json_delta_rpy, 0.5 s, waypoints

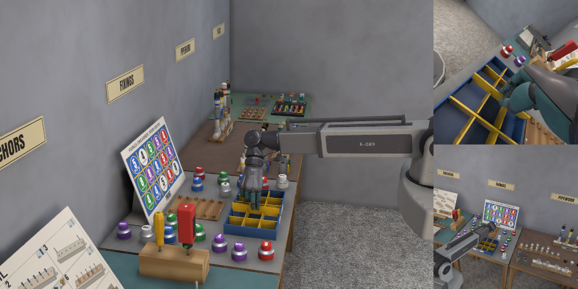R 598 -28 856, 0 1 -100, -4 100 1, 0, tips 15 40 122, 24 54 121, 7 53 123, -8 28 64, -17 31 57. Base. Camera 428 1379 1639, 20 -91 -36, -98 -21 -1

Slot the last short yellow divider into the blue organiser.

{"arm": {"position": {"x": 0.1, "y": -0.4, "z": -20.8}, "thumb": {"thumb_x": 0.0, "thumb_y": 10.2, "thumb_z": -4.0}, "index": {"index_x": -1.0, "index_y": -4.0, "index_z": -1.0}, "middle": {"middle_x": -1.0, "middle_y": -6.8, "middle_z": -2.9}, "ring": {"ring_x": -0.4, "ring_y": 0.4, "ring_z": -0.8}, "little": {"little_x": 0.5, "little_y": 0.0, "little_z": 0.7}}, "base": {"forward": 0.0, "left": -0.1, "turn_left": 0.0}}
